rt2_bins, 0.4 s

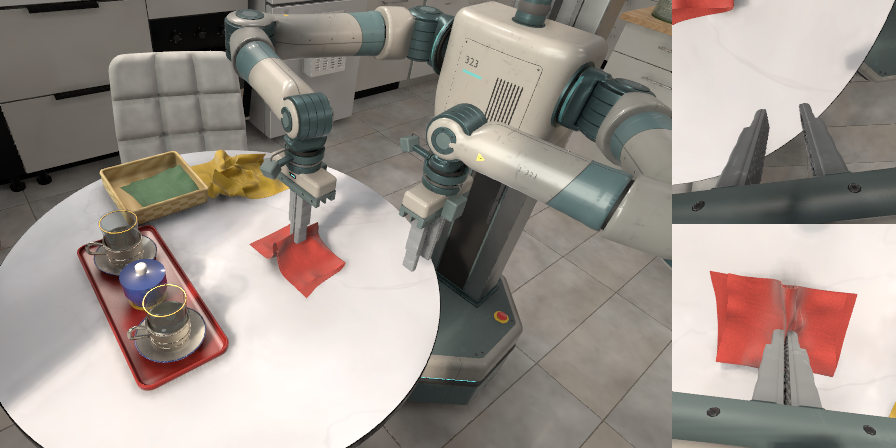R 593 -74 794, 1 0 -100, -1 -100 0, 2. L 490 140 838, -1 0 -100, -100 0 1, 35. Camera 1058 428 1409, -58 -50 -64, -72 69 11

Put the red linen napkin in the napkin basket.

0 128 128 133 128 128 128 247 128 128 128 128 128 128 185
